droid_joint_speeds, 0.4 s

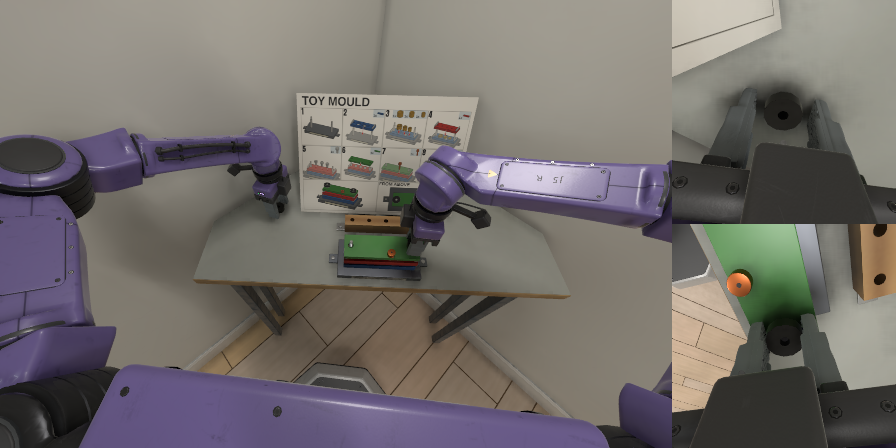R joints 113 42 63 117 75 88 136, 430 -134 914, 0 -1 -100, 100 -4 0, 30. L joints 104 37 55 86 -54 -78 -39, 558 216 836, -1 0 -100, -97 23 1, 47. Torso joints 718. Base. Camera 120 8 1422, 56 6 -83, 11 -99 0

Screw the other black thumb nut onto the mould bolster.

[0.00, 0.00, 0.00, 0.00, 0.00, 0.00, 0.00, 0.78, 0.03, 0.01, 0.00, 0.02, 0.02, -0.02, 0.03, 0.78, 0.000, 0.000, 0.000, 0.000]
